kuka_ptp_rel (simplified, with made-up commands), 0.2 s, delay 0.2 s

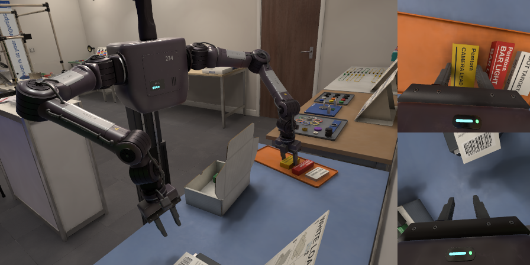R joints 87 55 -114 96 -52 1 -48, 492 -247 116, 10 20 -97, -4 -98 -21, 40. L joints 73 65 -112 82 -56 -14 21, 418 478 27, -1 22 -97, 100 4 0, 51. Torso joints 835. Base. Camera 1066 -546 675, -74 56 -38, 62 78 -7

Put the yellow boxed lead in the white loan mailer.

R: PTP_REL {A1 0.06, A2 0.11, A3 0.01, A4 0.17, A5 -0.04, A6 -0.06, A7 0.04}
L: PTP_REL {A1 5.42, A2 6.68, A3 2.47, A4 9.45, A5 -6.93, A6 -2.03, A7 -2.45}
L: GRIP(40.5)
